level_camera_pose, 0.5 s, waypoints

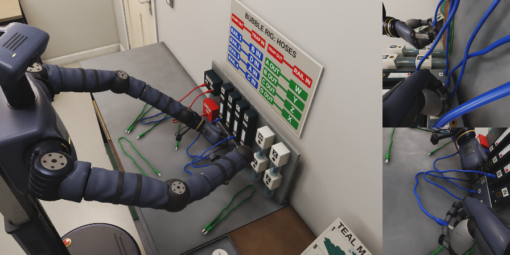R 130 1090 786, -13 95 -27, -9 26 96, 0, tips 19 36 106, 19 55 108, 6 45 63, -10 43 56, -22 41 51. L 150 1111 999, 72 67 20, -42 18 89, 0, tips 15 -41 123, 16 -58 127, 6 -44 70, -10 -41 62, -22 -39 57. Base. Camera 1157, 0 71 71, 100 0 0
R532772447487595473491526596000t500500500i500500500m500500500r500500500l500500500 L538778500572567520458518589000t500500500i500500500m500500500r500500500l500500500 B500500500

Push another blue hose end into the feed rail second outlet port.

R533773447487595473491526596000t502514493i502486491r500500499 L537779500571567521458517589009t500511501i499492499m500500502r500500502l500500501
